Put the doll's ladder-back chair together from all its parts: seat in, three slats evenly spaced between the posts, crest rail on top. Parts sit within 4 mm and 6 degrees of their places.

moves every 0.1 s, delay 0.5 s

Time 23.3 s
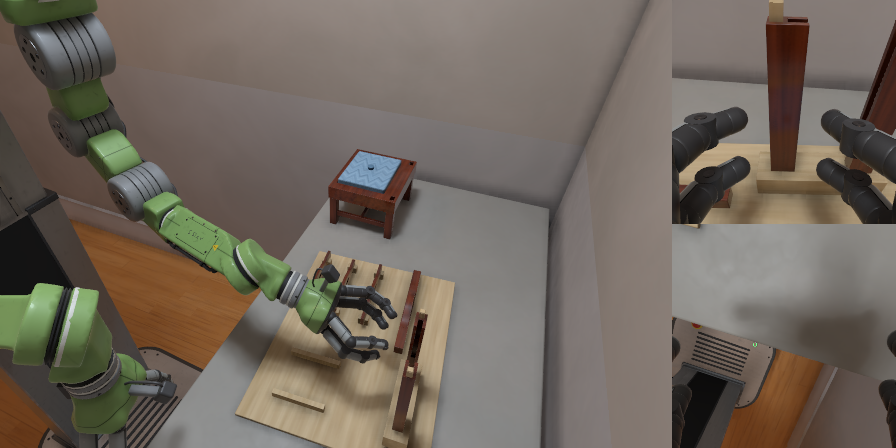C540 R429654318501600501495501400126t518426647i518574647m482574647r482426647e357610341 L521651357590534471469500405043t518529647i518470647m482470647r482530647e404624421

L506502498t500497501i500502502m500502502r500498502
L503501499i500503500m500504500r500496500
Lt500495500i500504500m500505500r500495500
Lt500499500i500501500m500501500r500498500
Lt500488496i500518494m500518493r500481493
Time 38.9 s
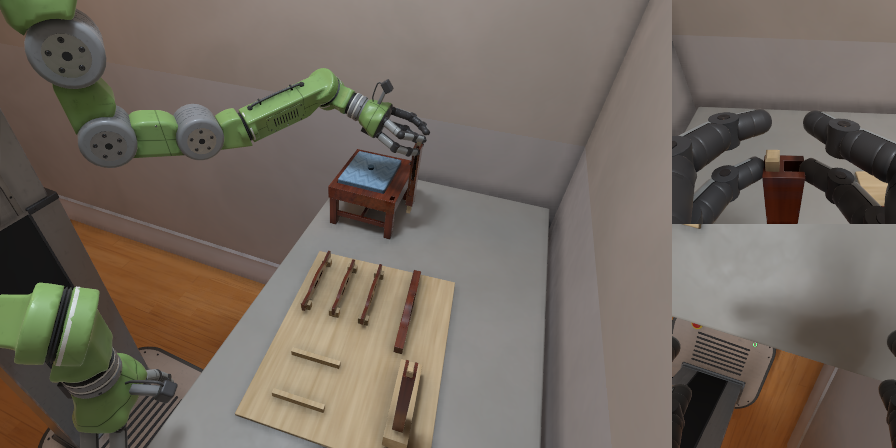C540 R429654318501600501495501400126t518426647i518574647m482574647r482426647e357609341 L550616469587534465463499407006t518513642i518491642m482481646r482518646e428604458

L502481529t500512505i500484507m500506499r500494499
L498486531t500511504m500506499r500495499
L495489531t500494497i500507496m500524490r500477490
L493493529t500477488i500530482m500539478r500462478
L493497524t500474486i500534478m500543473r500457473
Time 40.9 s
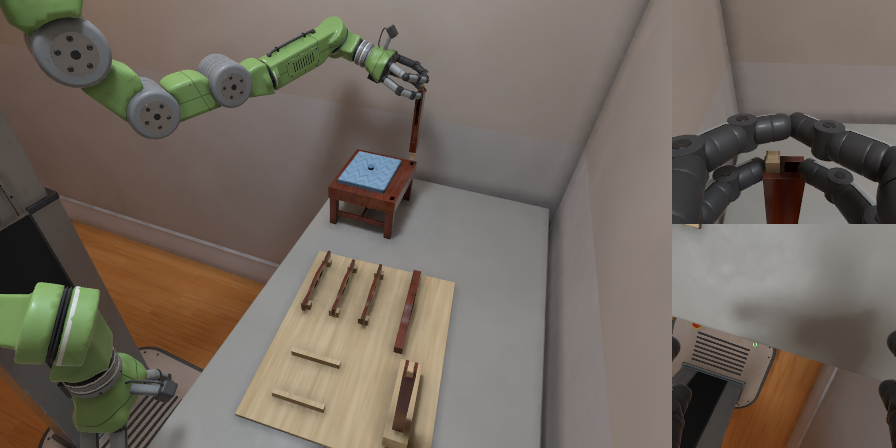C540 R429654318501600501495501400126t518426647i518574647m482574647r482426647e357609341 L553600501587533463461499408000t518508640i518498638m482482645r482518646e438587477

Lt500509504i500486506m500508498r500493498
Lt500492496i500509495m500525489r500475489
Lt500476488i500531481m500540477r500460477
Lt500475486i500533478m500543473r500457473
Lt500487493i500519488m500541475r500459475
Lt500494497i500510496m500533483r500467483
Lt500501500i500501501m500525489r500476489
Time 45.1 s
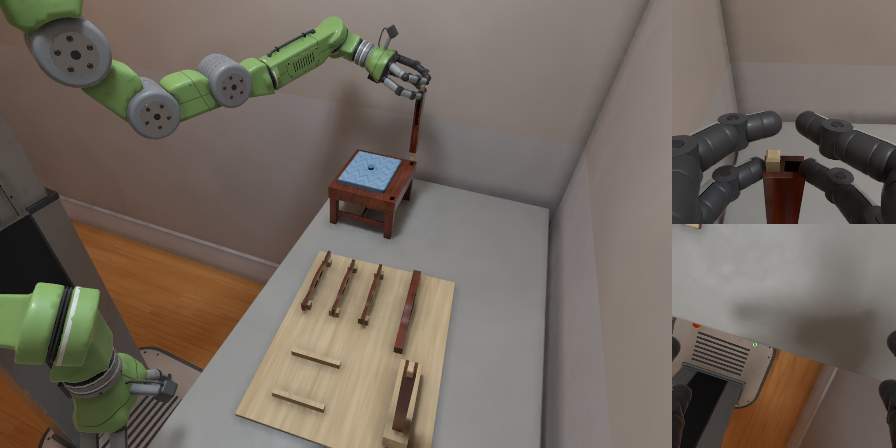C540 R429654318501600501495501400126t518426647i518574647m482574647r482426647e357609341 L553600501587533463461499408018t518519644i518485644m482481646r482519646e438587477

L498501499500501500500t500499500i500501500m500524489r500476489
L498503499500503500500t500506502i500492504m500515494r500485494
L498504499t500512504i500483507m500505499r500495499
L499504499t500512504i500484506m500504499r500496499
L498505499t500497499i500503498m500519493r500482493
L498504499501501500500t500480491i500526486m500535482r500466482
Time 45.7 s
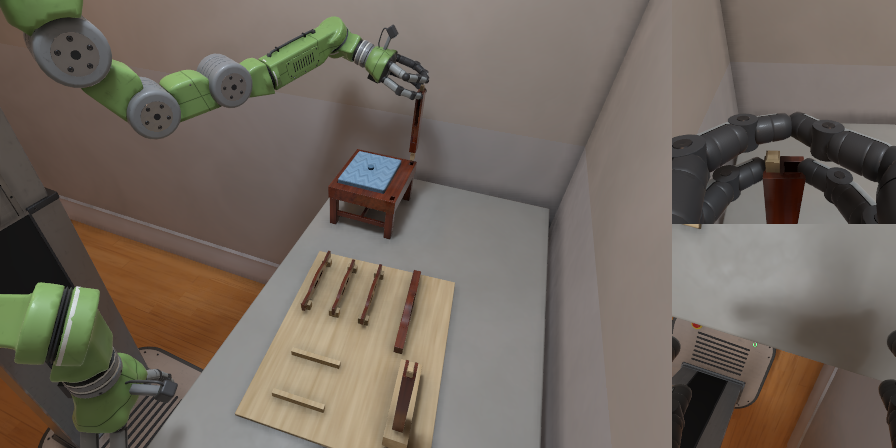C540 R429654318501600501495501400126t518426647i518574647m482574647r482426647e357609341 L553600501587534463461499408000t518509641i518497639m482482646r482518646e438587477

L498505499t500473486i500536477m500543473r500457473
L498505500t500482490i500525484
L498507500t500490495i500514493m500536480r500464480
L499510500t500497499i500505499m500528487r500472487
L500500500t500503502i500496503m500519493r500481493
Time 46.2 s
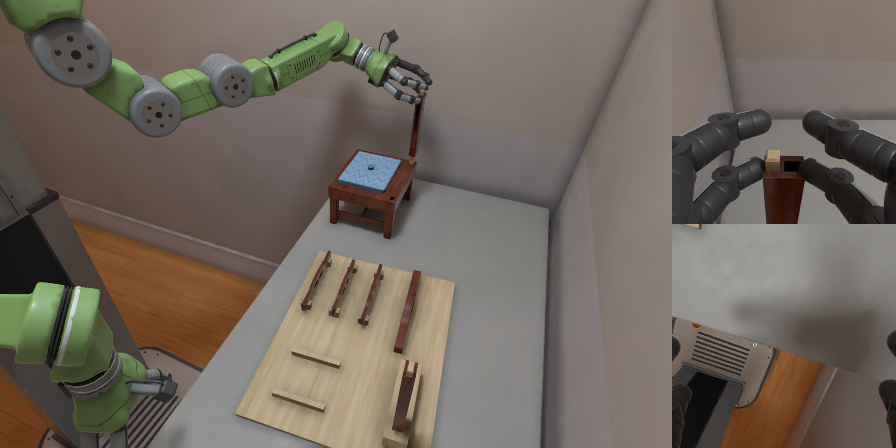C540 R429654318501600501495501400126t518426647i518574647m482574647r482426647e357609341 L553603500586534461458500409001t518511641i518493640m482482646r482518646e439588477

Lt500510503i500488505m500509497r500491497
Lt500512504i500483506m500503499r500496499
L498500499t500509503i500487505m500504499
Lt500503502i500494502
hold
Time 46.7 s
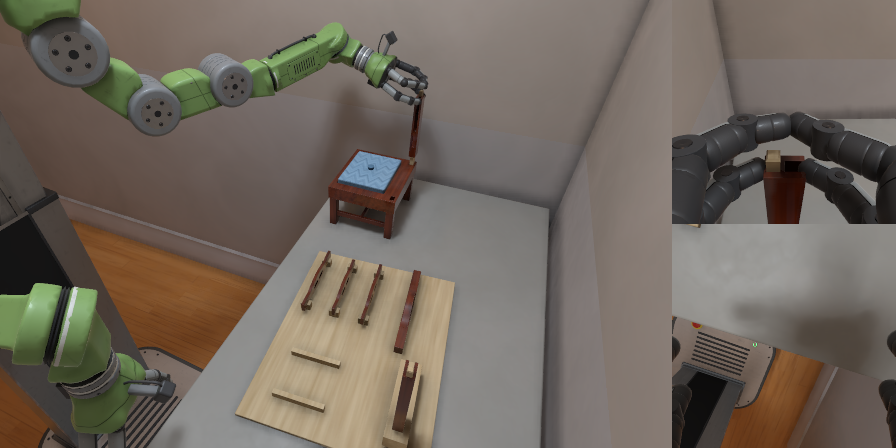C540 R429654318501600501495501400126t518426647i518574647m482574647r482426647e357609341 L553603500585533460458500409000t518509641i518497640m482482646r482518646e439587478

Lt500491497i500512495m500516494r500484494
Lt500479491i500528486m500532484r500468484
Lt500472485i500537477m500543473r500457473
Lt500481489i500526483
Lt500489494i500515492m500536480r500464480
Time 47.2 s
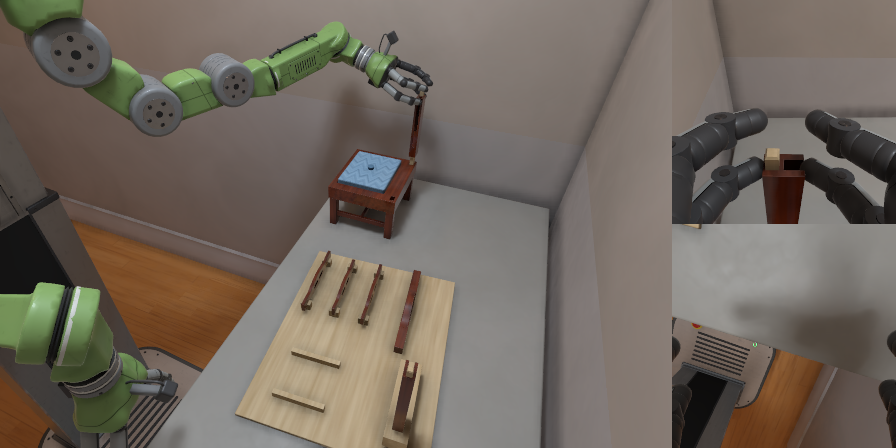C540 R429654318501600501495501400126t518426647i518574647m482574647r482426647e357609341 L553603500585534460458500409022t518520646i518482645m482480647r482519646e439587478

Lt500496498i500506498m500528487r500472487
Lt500502501i500497502m500519493r500481493
Lt500509503i500488505m500509497r500491497
Lt500512504i500484506m500504499r500496499
Lt500505502i500492503m500510497r500491497
Lt500488495i500515492m500527488r500473488
Lt500474487i500534480m500541476r500459476
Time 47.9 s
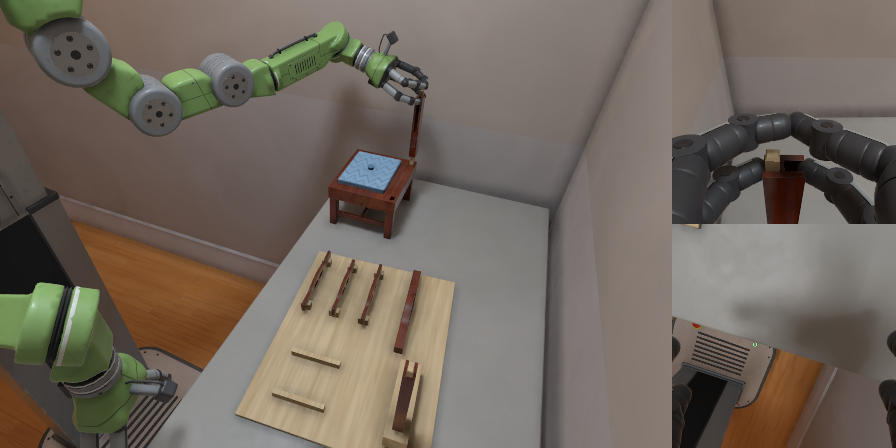C540 R429654318501600501495501400126t518426647i518574647m482574647r482426647e357609341 L553603500585534460458500409000t518509641i518497639m482482646r482518646e439587478

Lt500477487i500531480m500543473r500457473
Lt500487492i500519488m500540476r500460476
Lt500493496i500510495m500532483r500468483
Lt500500499i500501500m500524490r500477490
Lt500506502i500492504m500514495r500486495
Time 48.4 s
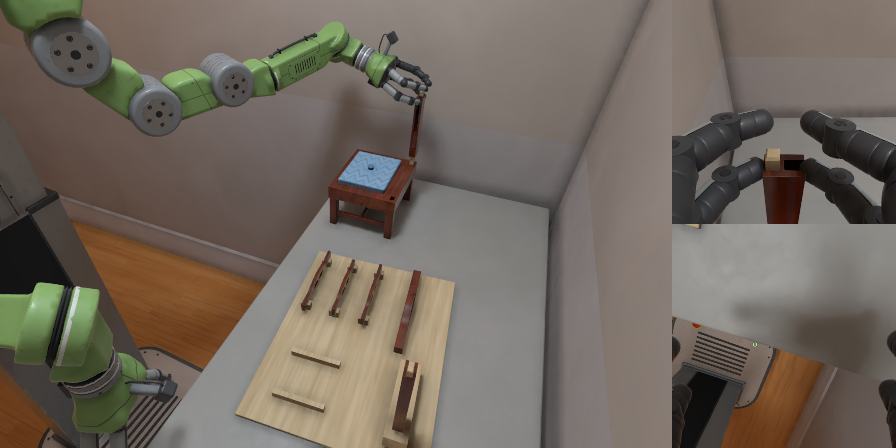C540 R429654318501600501495501400126t518426647i518574647m482574647r482426647e357609341 L553603500585534460458500409000t518510642i518494640m482481646r482518646e439587478

Lt500512504i500483507m500504499r500496499
Li500484506r500496499
Lt500497499i500504498m500519493r500481493
Lt500480491i500527485m500535482r500465482
Lt500473486i500536477m500543473r500457473
Lt500482490i500525484
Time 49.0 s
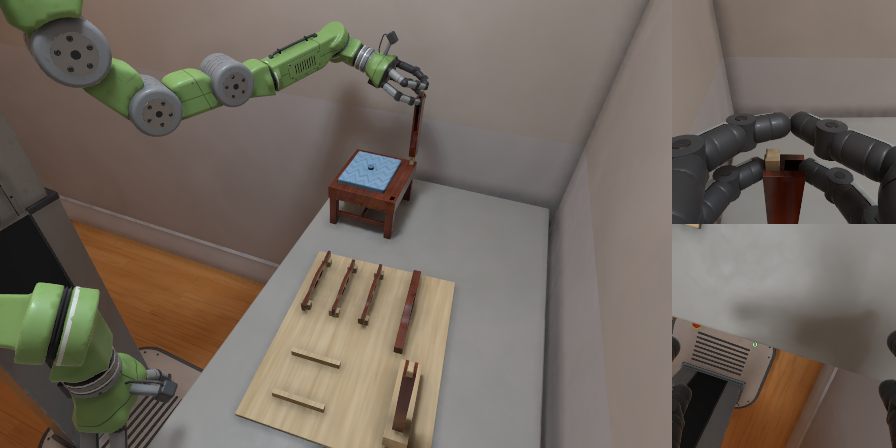C540 R429654318501600501495501400126t518426647i518574647m482574647r482426647e357609341 L553603500585534460458500409007t518514643i518491642m482481646r482519646e439587478

Lt500491495i500512493m500535481r500465481
Lt500497499i500503499m500526488r500474488
Lt500504501i500495503m500517493r500483493
Lt500511504i500486506m500507498r500493498
Lt500512504i500484506m500504499r500496499
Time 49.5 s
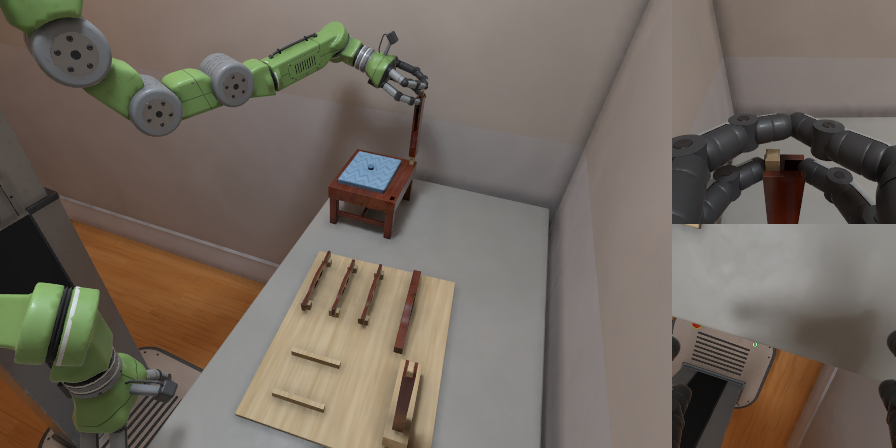C540 R429654318501600501495501400126t518426647i518574647m482574647r482426647e357609341 L553603500585534460458500409000t518508641i518498638m482482646r482518646e439587478

Lt500497499i500503498m500520492r500480492
Lt500480491i500525486m500536481r500464481
Lt500473486i500535478m500543473r500457473
Lt500483490i500523485
Lt500490495i500513493m500535481r500465480
Lt500497498i500504498m500527487r500473487
Lt500504501i500496502m500518493r500482493
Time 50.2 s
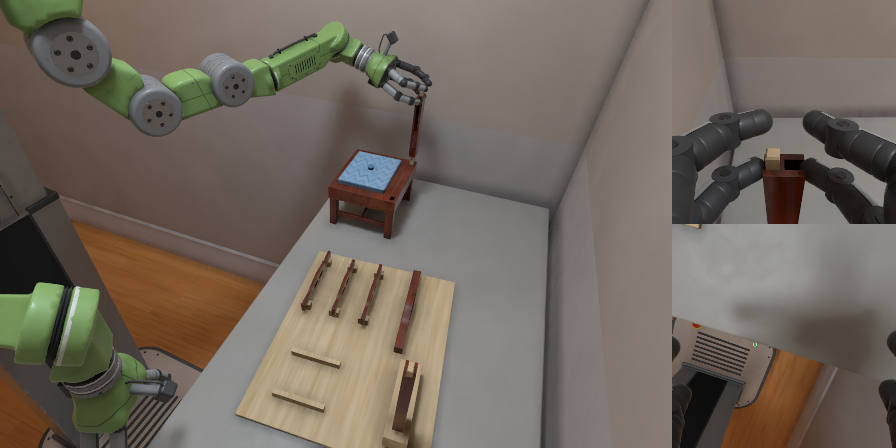C540 R429654318501600501495501400126t518426647i518574647m482574647r482426647e357609341 L553603500585534460458500409008t518514643i518490642m482481646r482518646e439587478

Lt500510504i500487506m500508498r500492498
Lt500512504i500483506m500504499r500496499
Lt500503501i500494502m500511496r500488496
Lt500486494i500518491m500528486r500471486
Lt500474486i500535478m500542474r500458473
Lt500478488i500530481m500542474r500457473
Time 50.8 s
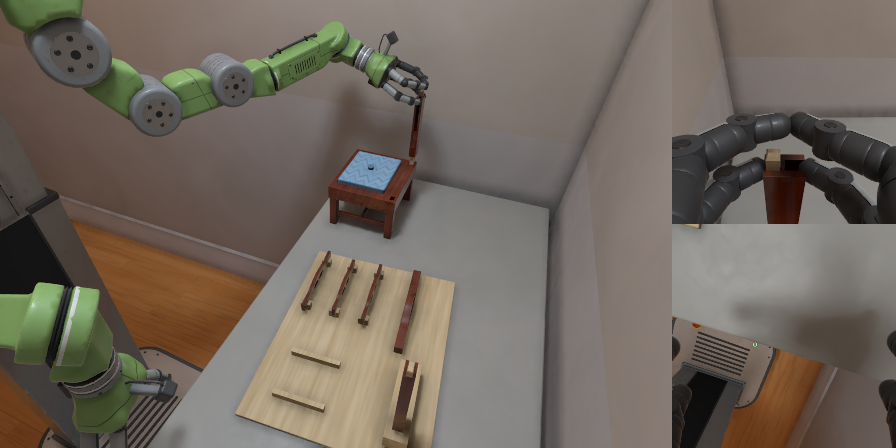C540 R429654318501600501495501400126t518426647i518574647m482574647r482426647e357609341 L553603500585534460458500409003t518512642i518493641m482481646r482519646e439587478

Lt500488494i500517490m500539478r500461477
Lt500494497i500509496m500531484r500469484
Lt500501501i500500501m500523491r500477491
Lt500507503i500491504m500513496r500487496
Lt500513504i500483506m500503499r500496499
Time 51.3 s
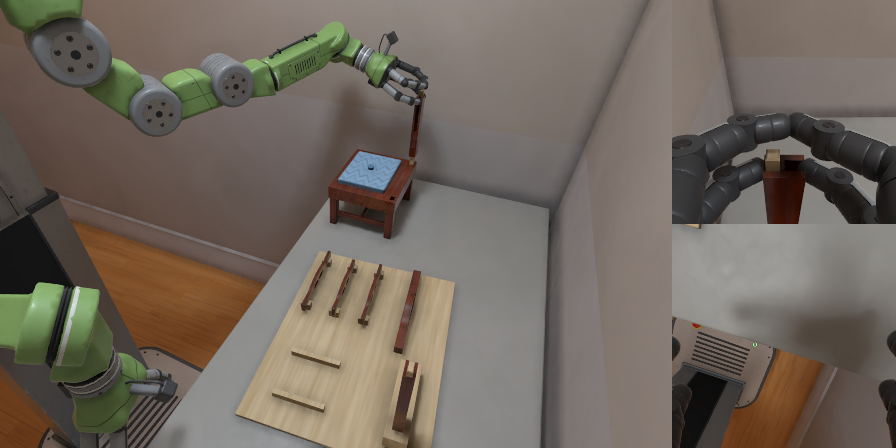C540 R429654318501600501495501400126t518426647i518574647m482574647r482426647e357609341 L553603500585534460458500409000t518508640i518497638m482482645r482518646e439587478

L498498499t500506502i500492503m500511496r500489496
L499496500t500489495i500514493m500528487r500472486
L499495500t500474486i500533479m500542474r500458474
L498495500t500477488i500530481m500543474r500458474
Lt500488493i500517490m500539477r500461477
L498498500t500494497i500509496m500531484r500469484
Lt500501500i500500501m500522491r500477490
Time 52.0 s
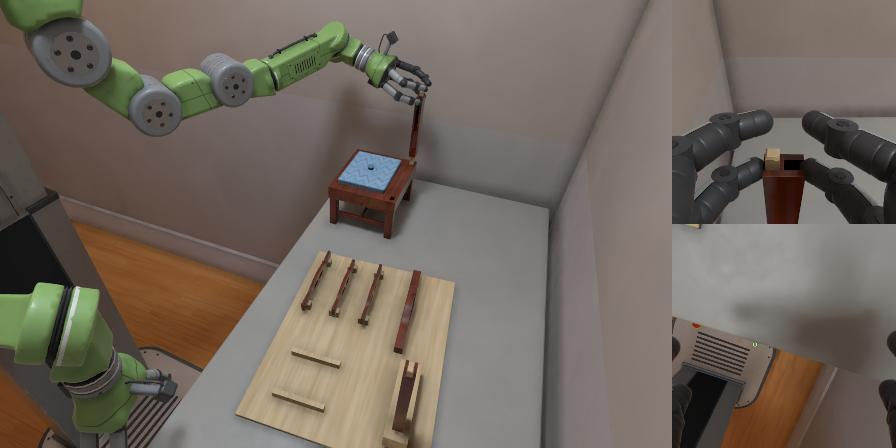C540 R429654318501600501495501400126t518426647i518574647m482574647r482426647e357609341 L553603501585534460458500409009t518514643i518490642m482481646r482518646e439587478

Lt500507503i500491505m500513496r500487496
Lt500513505i500483507m500503500r500496500
Lt500506502i500492503m500511496r500489496
Lt500489495i500515492m500528486r500472486
L497498499t500474486i500534478m500542474r500458473
Lt500477488m500543474r500457473
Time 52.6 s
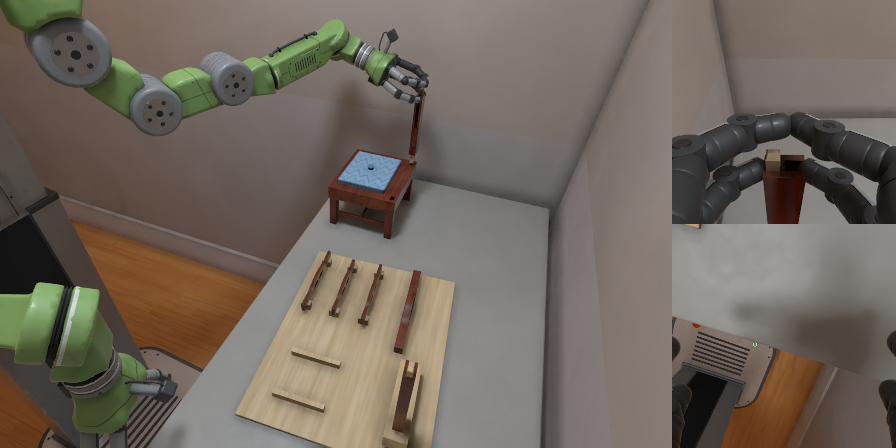C540 R429654318501600501495501400126t518426647i518574647m482574647r482426647e357609341 L553602501585534460458500409000t518511641i518495640m482481646r482518646e439587478

L498498499t500487493i500517490m500539477r500461477
Lt500494497i500508496m500531484r500469484
Lt500501500i500500501m500522491r500477491
Lt500507503i500491505m500513496r500487496
L498498499t500513505i500483507m500503500r500496500
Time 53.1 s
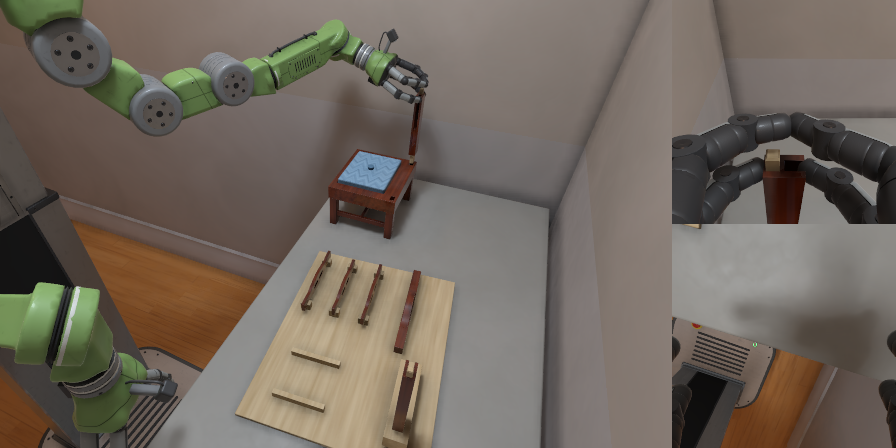C540 R429654318501600501495501400126t518426647i518574647m482574647r482426647e357609341 L553602501585534460458500409000t518508640i518498638m482482646r482518646e439587478

Lt500507503i500490504m500509497r500490497
Lt500490496i500513493m500527488r500473488
Lt500474486i500533479m500541475r500459474
Lt500476487i500531480m500543473r500457473
Lt500487493i500518489m500540476r500460476
Lt500493496i500509495m500532483r500468483
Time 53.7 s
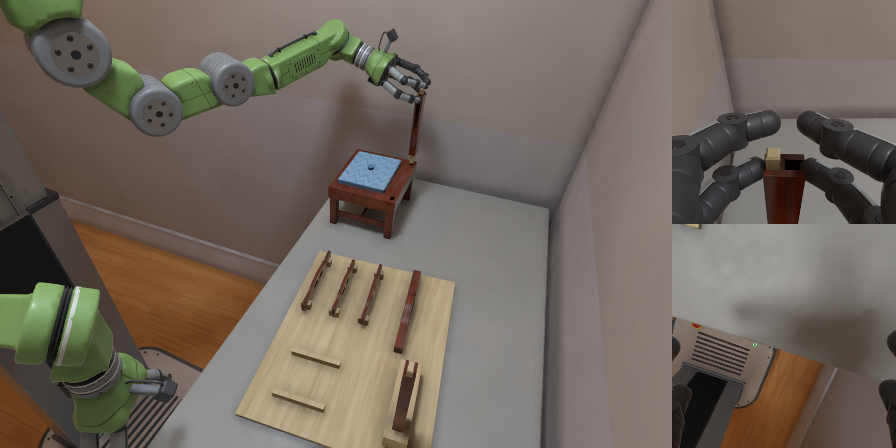C540 R429654318501600501495501400126t518426647i518574647m482574647r482426647e357609341 L553602501585534460458500409018t518519645i518485645m482481647r482519647e439587478

Lt500500499i500501501m500524490r500476490
Lt500507502i500492504m500514495r500486495
Lt500513505i500483507m500504499r500496499
Lt500507503i500489504m500509497r500491497
Lt500490496i500511494m500527488r500473488
Lt500475487i500532480m500541475r500459475
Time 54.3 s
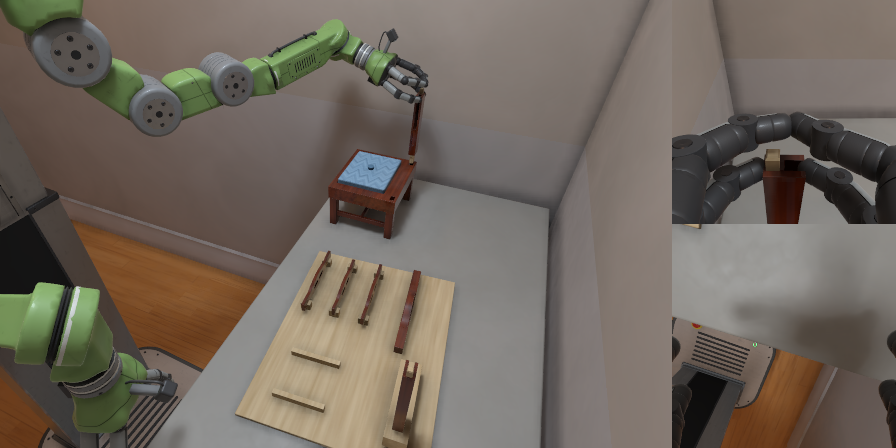C540 R429654318501600501495501400126t518426647i518574647m482574647r482426647e357609341 L553602501585534460458500409000t518509641i518497639m482482646r482518646e439587478

Lt500476487i500531480m500543473r500457473
Lt500487493i500518489m500540476r500460476
Lt500494497i500509496m500532484r500468483
Lt500501500i500500501m500523490r500476490
Lt500507503i500492504m500514495r500486495
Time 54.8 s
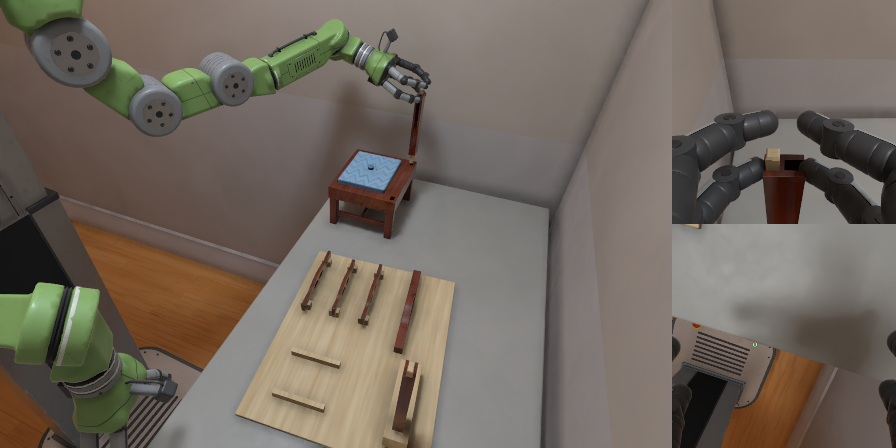C540 R429654318501600501495501400126t518426647i518574647m482574647r482426647e357609341 L553602501585534460458500409000t518508640i518497638m482482646r482518646e439587478

Lt500513505i500483507m500504499r500496499
Lt500507503i500490504m500509497r500491497
Lt500490496i500512494m500527488r500473488
Lt500475487i500532480m500541476r500459476
Lt500476487i500531480m500543474r500457473
Lt500485491i500520487m500542474
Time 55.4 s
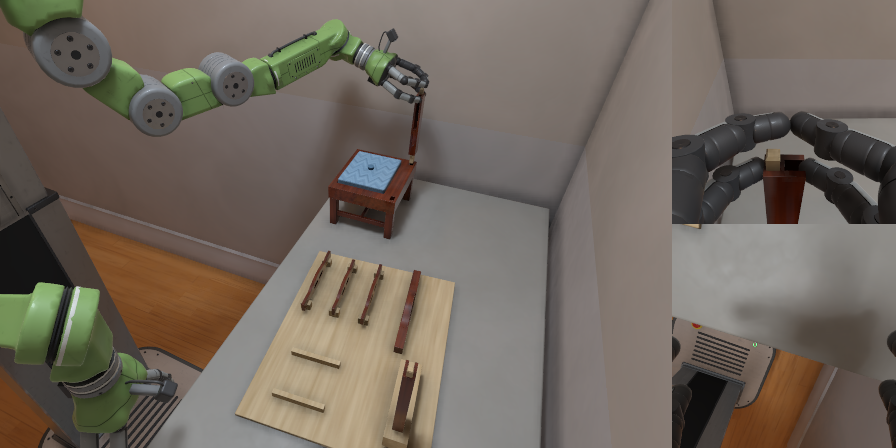C540 R429654318501600501495501400126t518426647i518574647m482574647r482426647e357609341 L553602501585534460458500409009t518515644i518490642m482481646r482519646e439587478

Lt500489494i500514492m500537479r500462478
Lt500496497i500506497m500529485r500470485
Lt500502500i500498501m500521491r500479491
Lt500509503i500489505m500511496r500489496
Lt500513505i500482507m500503499r500496499
Lt500504502i500494503m500513495r500487495
Lt500486494i500517491m500530486r500470485
Lt500473485i500535477m500543473r500457472
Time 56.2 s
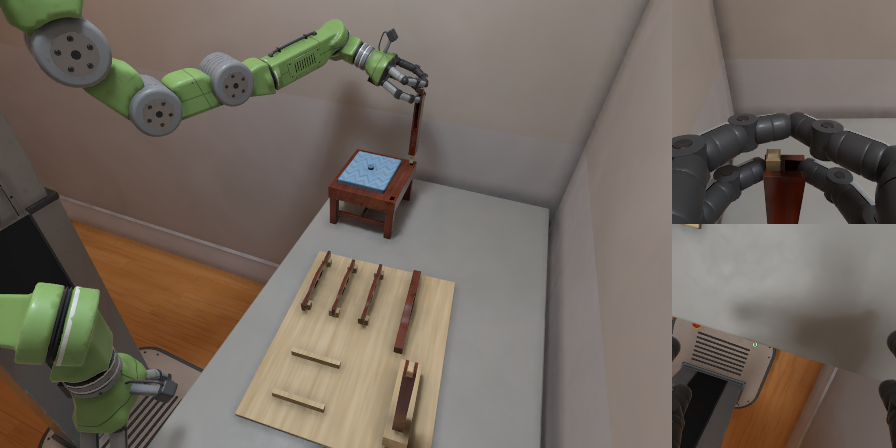C540 R429654318501600501495501400126t518426647i518574647m482574647r482426647e357609341 L553602501585534460458500409000t518509641i518497639m482482646r482518646e439587478

Lt500478488i500529481r500458473
Lt500489494i500516491m500538478r500461478
Lt500495498i500507497m500530485r500469485
Lt500502500i500499501m500521491r500478491
Lt500508503i500490505m500512496r500488496
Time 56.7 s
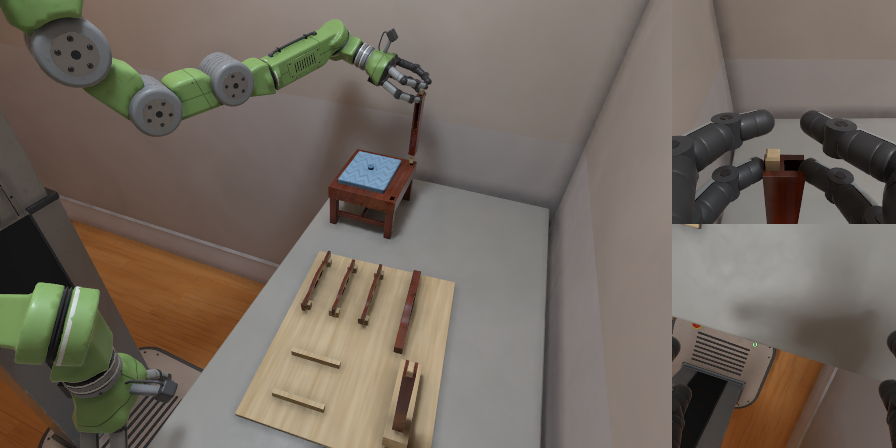C540 R429654318501600501495501400126t518426647i518574647m482574647r482426647e357609341 L553602501585534460458500409000t518509641i518496639m482482646r482518646e439587478

Lt500513505i500483507m500503499r500496499
Lt500504502i500494503m500513496r500487496
Lt500487494i500517491m500530486r500470486
Lt500473485i500535477m500543473r500457473
Lt500479488i500529481
Lt500488494i500516490m500538478r500462477
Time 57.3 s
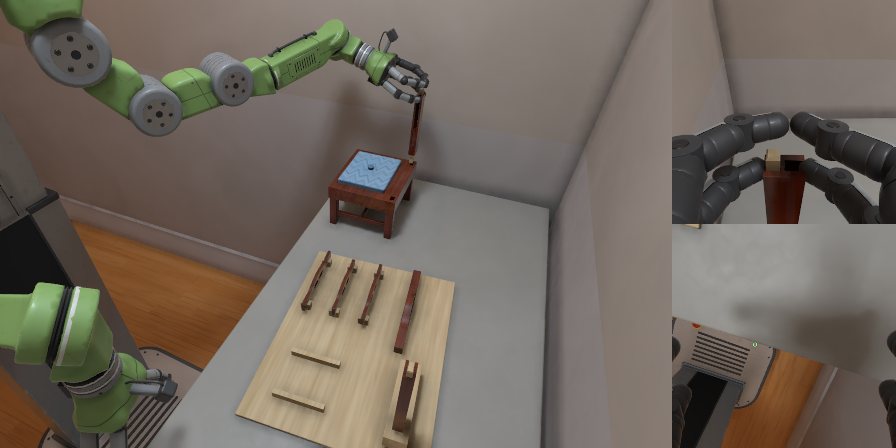C540 R429654318501600501495501400126t518426647i518574647m482574647r482426647e357609341 L553602501585534460458500409010t518516643i518489643m482481646r482519646e439587478

Lt500495498i500507497m500530485r500469485
Lt500501501i500499501m500522491r500478491
Lt500508503i500490505m500512496r500488496
Lt500513505i500483507m500503500r500496499
Lt500510504i500486506m500504499
Lt500496499i500504498m500517494r500483494
Lt500480491i500526486m500534483r500467483
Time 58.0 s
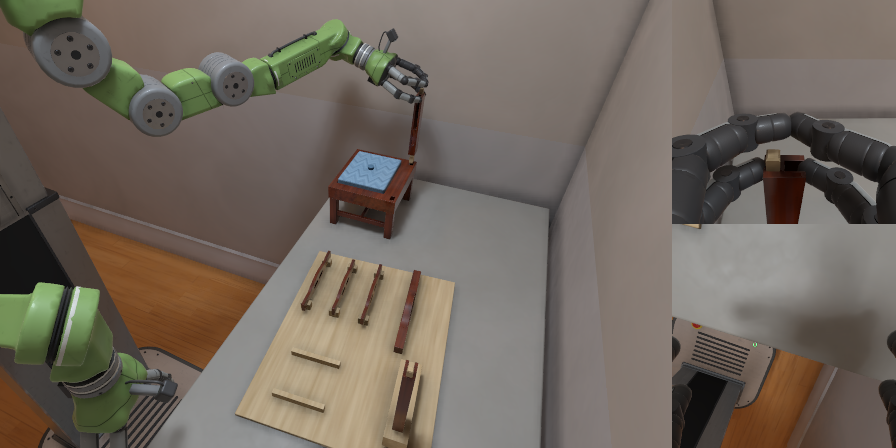C540 R429654318501600501495501400126t518426647i518574647m482574647r482426647e357609341 L553602501585534460458500409000t518509641i518497639m482482646r482518646e439587478

Lt500472485i500537476m500544473r500457473
Lt500481489i500526483m500543473
Lt500489494i500515492m500537479r500463479
Lt500495498i500506498m500529486r500471486
Lt500502501i500498502m500520492r500480492
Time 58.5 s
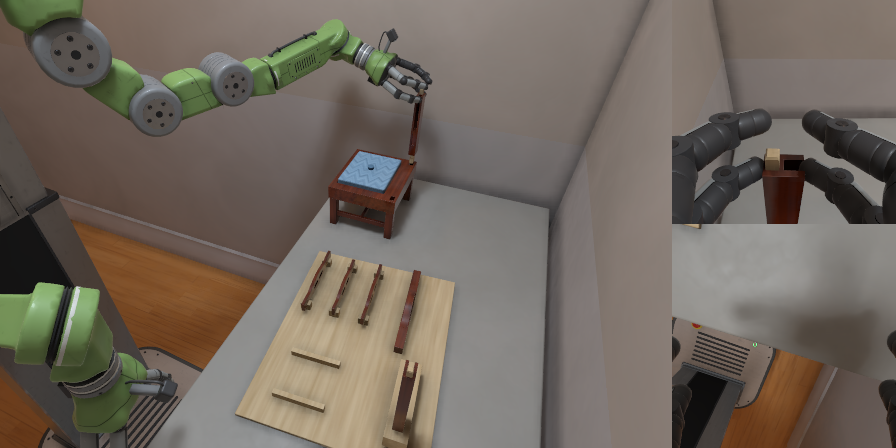C540 R429654318501600501495501400126t518426647i518574647m482574647r482426647e357609341 L553602501585534460458500409001t518511642i518493641m482481646r482518646e439587478

Lt500509503i500489505m500510497r500490497
Lt500512504i500483506m500503499r500496499
Lt500507502i500490503m500508497r500492497
Lt500489495i500513493m500526488r500475488
Lt500475488i500533481m500540477r500460477
Lt500476487i500532479m500543473r500458473
Lt500486492i500519488m500541475r500459475
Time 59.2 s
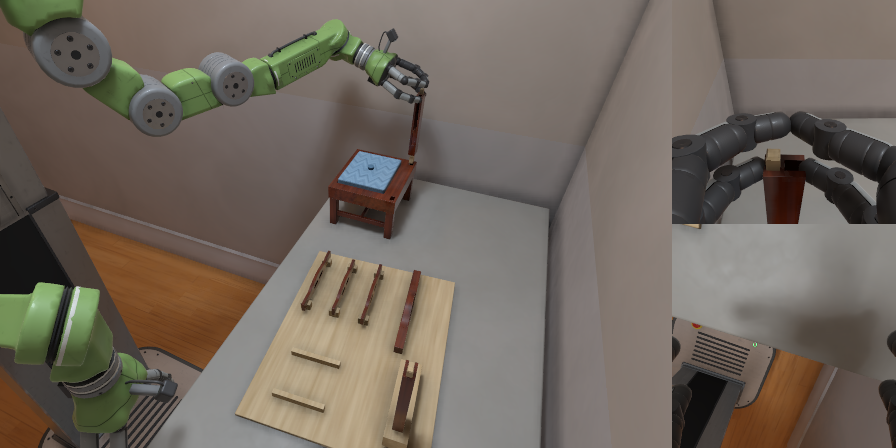C540 R429654318501600501495501400126t518426647i518574647m482574647r482426647e357609341 L553602501585534460458500409006t518514643i518492642m482481647r482519646e439587478

Lt500493496i500511494m500533482r500467483
Lt500499499i500502499m500525489r500476489
Lt500506503i500493504m500515495r500485495
Lt500512505i500484507m500505499r500495499
Lt500511504i500484506m500504499r500496499
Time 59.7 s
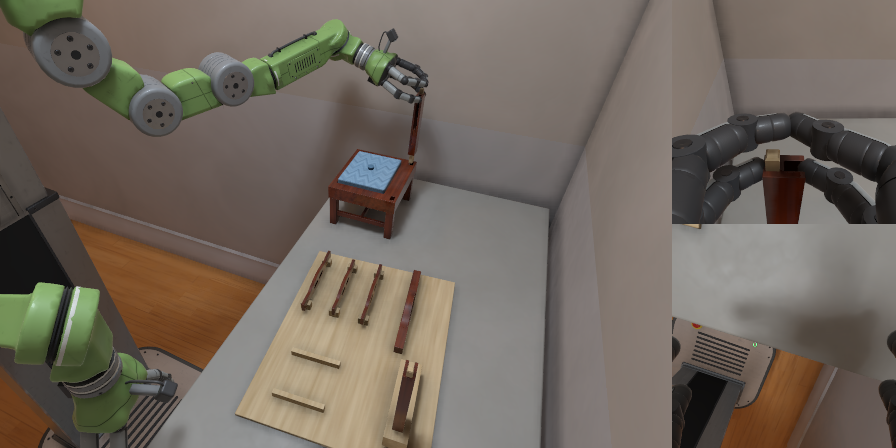C540 R429654318501600501495501400126t518426647i518574647m482574647r482426647e357609341 L553602501585534460458500409000t518508640i518498638m482482646r482518646e439587478

Lt500498499i500502499m500517493r500483493
Lt500481491i500525487m500533483r500467483
Lt500473486i500536477m500543473r500457473
Lt500481490i500526483
Lt500490495i500514492m500536480r500464480
Lt500496498i500506498m500528487r500472487
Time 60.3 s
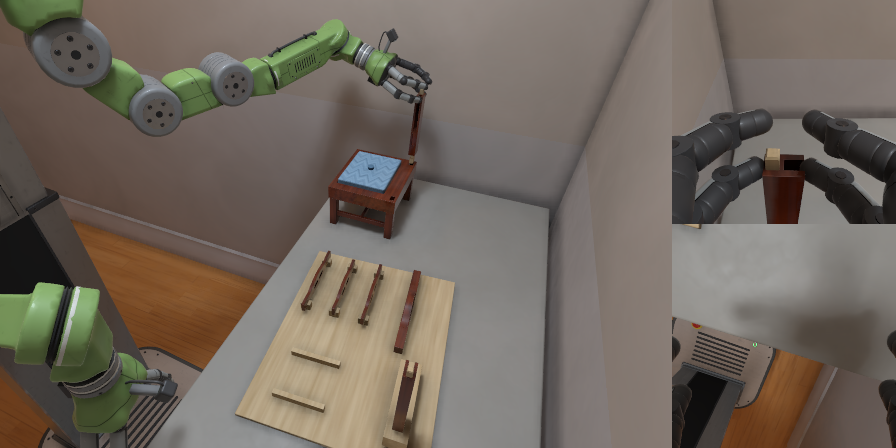C540 R429654318501600501495501400126t518426647i518574647m482574647r482426647e357609341 L553602501585534460458500409018t518518645i518484644m482481647r482519646e439587478

Lt500503501i500497502m500519493r500481493
Lt500510503i500488505m500509497r500491497
Lt500512504i500483506m500504499r500496499
Lt500501500i500499500m500517493r500484493
Lt500484492i500521488m500533483r500467483
Lt500473486i500535477m500544473r500457473
Lt500481490i500526483m500543474r500458474
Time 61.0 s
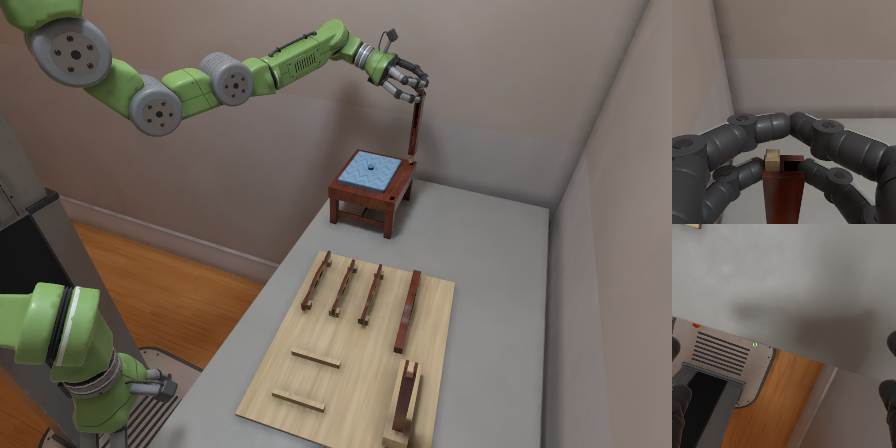C540 R429654318501600501495501400126t518426647i518574647m482574647r482426647e357609341 L553602501585534460458500409000t518510642i518496640m482481646r482518646e439587478

Lt500489495i500515492m500537479r500464479
Lt500496498i500506497m500529486r500471486
Lt500503501i500498502m500520492r500480492
Lt500509503i500489505m500510497r500490497
Lt500512504i500483506m500504499r500496499
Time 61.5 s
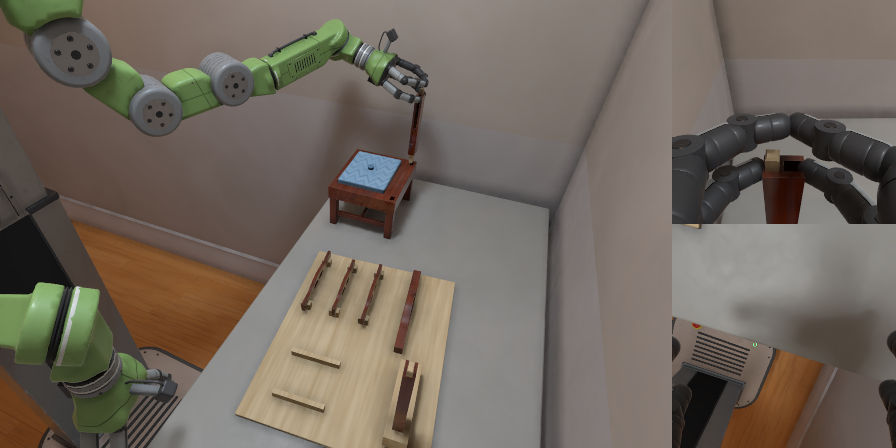C540 R429654318501600501495501400126t518426647i518574647m482574647r482426647e357609341 L553602501585534460458500409000t518507640i518498638m482482646r482517646e439587478

Lt500501501i500498501m500517494r500484494
Lt500484493i500520489m500533483r500467483
Lt500474486i500535478m500543473r500457473
Lt500481489i500526483
Lt500489494i500515491m500537479r500463479
Lt500496498i500506497m500529486r500471486
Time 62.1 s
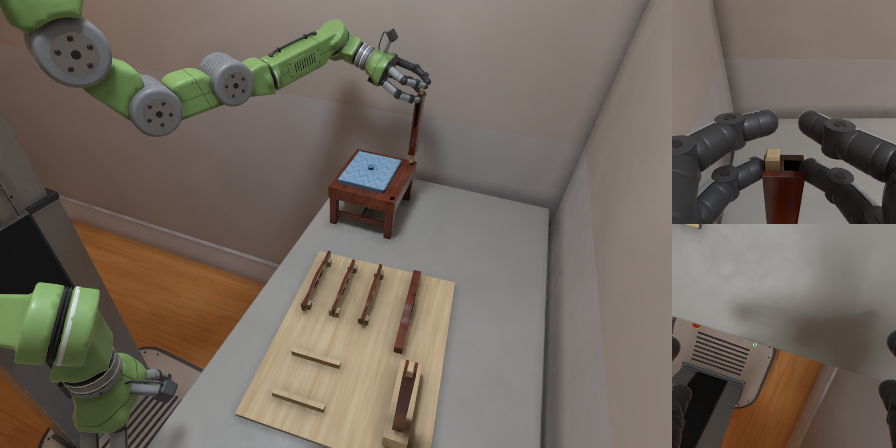C540 R429654318501600501495501400126t518426647i518574647m482574647r482426647e357609341 L553602501585534460458500409016t518518644i518485644m482481646r482519646e439587478

Lt500502501i500497502m500520492r500480492
Lt500509504i500488506m500510497r500490497
Lt500512504i500483507m500504499r500496499
Lt500506502i500492503m500510497r500491497
Lt500488495i500515492m500527488r500473488
Lt500475487i500534479m500541475r500459475
Lt500477487i500531480m500543473r500457473
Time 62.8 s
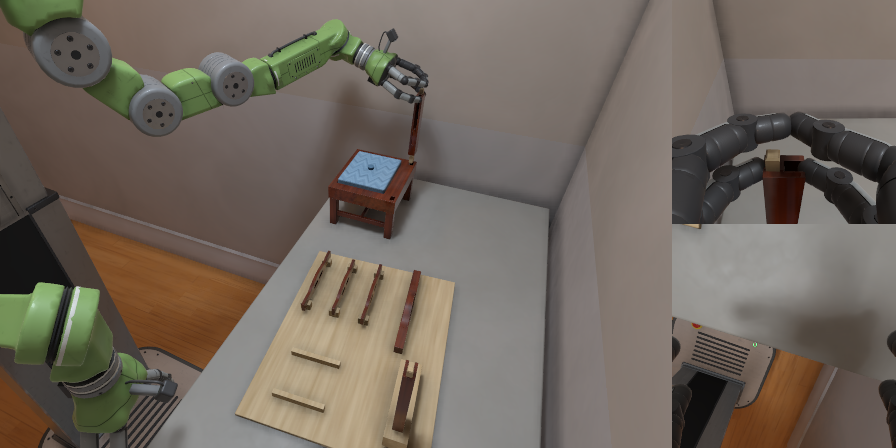C540 R429654318501600501495501400126t518426647i518574647m482574647r482426647e357609341 L553602501585534460458500409000t518510641i518496640m482481646r482518646e439587478

Lt500487493i500518489m500540476r500460476
Lt500493497i500509496m500532484r500468484
Lt500499500i500501501m500523490r500477490
Lt500506502i500492504m500514495r500486495
Lt500513504i500483506m500504499r500496499
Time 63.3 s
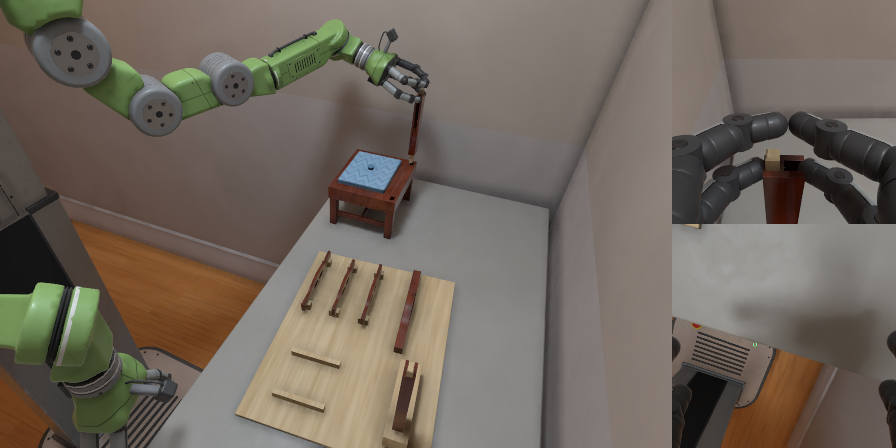C540 R429654318501600501495501400126t518426647i518574647m482574647r482426647e357609341 L553602501585534460458500409000t518508640i518498638m482482646r482518646e439587478

Lm500504499r500496499
Lt500497499i500504498m500519493r500481493
Lt500480491i500527486m500535482r500465482
Lt500473486i500536477m500543473r500457472
Lt500482490i500525484r500458473
Lt500490495i500514493m500536480r500464480
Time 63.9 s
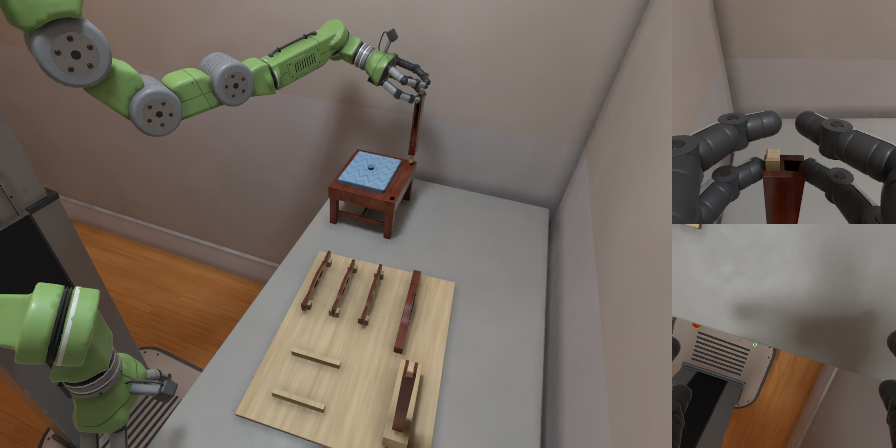C540 R429654318501600501495501400126t518426647i518574647m482574647r482426647e357609341 L553602501585534460458500409019t518519644i518484644m482480646r482519647e439587478

Lt500496499i500505499m500528487r500472487
Lt500503501i500496502m500519492r500481492
L498499499500499500500t500509503i500488505m500509497r500491497
L499500499500498500500t500512504i500483506m500504499r500496499
L499500499t500503501i500495502m500513496r500487495
L499501499500499500500t500486494i500518490m500530486r500470485
L498502500t500473486i500536477m500543473r500457473
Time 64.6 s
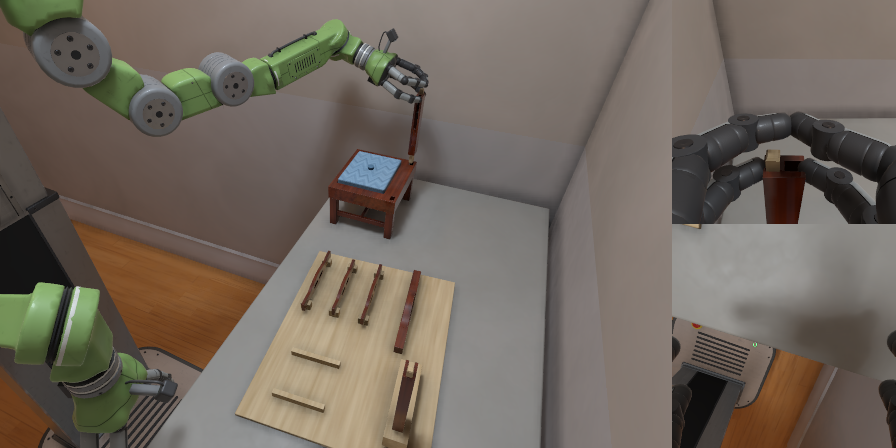C540 R429654318501600501495501400126t518426647i518574647m482574647r482426647e357609341 L553602501585534460458500409000t518509641i518497640m482482646r482518646e439587478

L498502500i500529481
L498502500t500488494i500516491m500538478r500462478
L498503499t500494497i500507497m500530485r500469485
L498504499t500501500i500499501m500521491r500478491
L499505499t500508503i500490505m500512496r500488496
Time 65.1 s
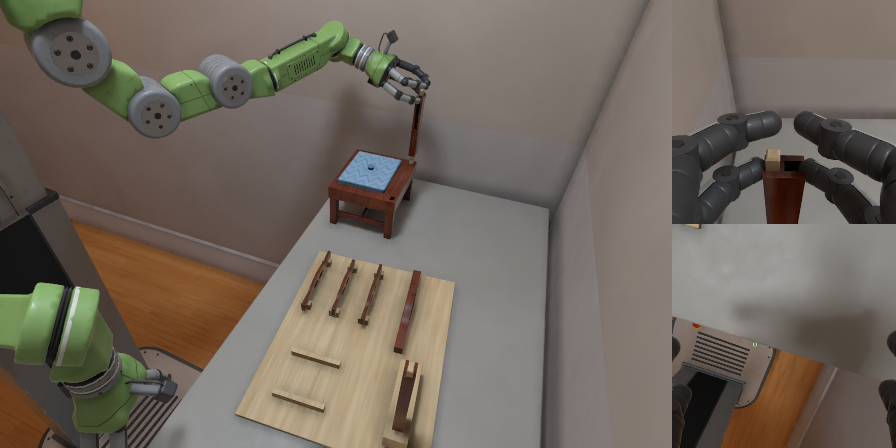C540 R429654318501600501495501400126t518426647i518574647m482574647r482426647e357609341 L553603501586534462460499408000t518508640i518498638m482482646r482518646e438588477

L499505499t500513504i500483506m500503499r500496499
L498504499t500504502i500494503m500513496r500487496
L498504499t500487494i500517491m500530485r500470485
L498504499t500473486i500535478m500543473r500457473
L498505499t500479488i500529481
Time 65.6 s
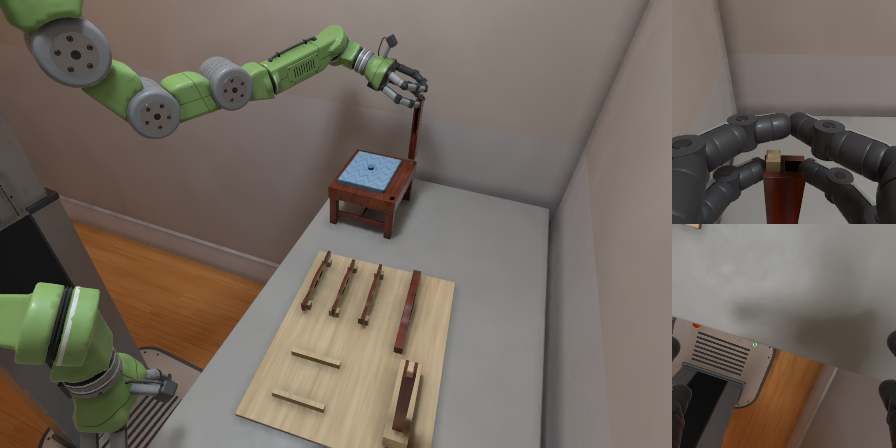C540 R429654318501600501495501400126t518426647i518574647m482574647r482426647e357609341 L553606501586534462460500408000t518511642i518495640m482481646r482518646e438589477

L498505499t500488494i500516490m500538478r500462478
L499504500t500494497i500508496m500530485r500470485
L499502500t500501500i500499501m500522491r500478491
Lt500508503i500490505m500512496r500488496
L498500499t500513504i500483506m500504499r500496499
